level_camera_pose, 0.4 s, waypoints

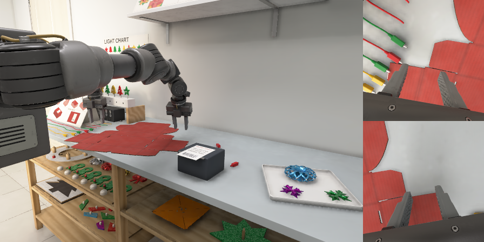R -1 279 1099, 8 94 33, 97 0 -25, 41. L -438 281 1217, 2 100 6, 97 0 -25, 54. Base. Camera 1149, 0 22 97, 100 -1 0
R500570525508594533597500475041 L390570554502600506597500475054 B500500500

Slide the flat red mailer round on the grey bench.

R500578526508594533597500476000 L391579555502600507597500475000
